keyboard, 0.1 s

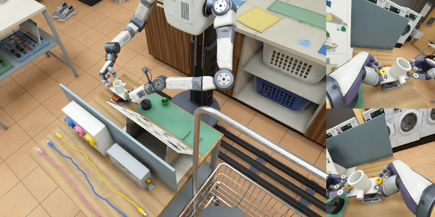R -389 1067 1018, 42 57 -71, -86 0 -51, 18, tips 15 24 124, 15 70 125, 6 44 74, -10 40 66, -22 39 59. L -292 1068 933, -64 58 51, 63 1 78, 9, tips 17 -29 125, 15 -62 125, 6 -45 62, -10 -43 56, -22 -42 51. Base. Camera 1146, -7 79 61, 100 8 0

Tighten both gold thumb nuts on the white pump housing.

R> f1 q5 L> e1 x9
